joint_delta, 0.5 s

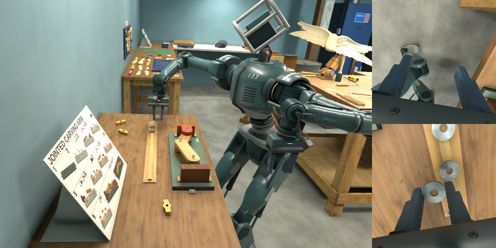R joints 103 76 -116 116 -93 77 -27, 380 -355 68, 1 0 -100, 92 -39 1, 30. L joints 103 104 -94 130 93 -99 -84, 272 420 157, 0 0 -100, 94 -34 0, 60. Torso joints 377. Base. Camera 957 973 631, -46 -80 -38, -88 47 6

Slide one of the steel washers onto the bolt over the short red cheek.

R563384516619558530718470 L500500500500501499500500 B500500500
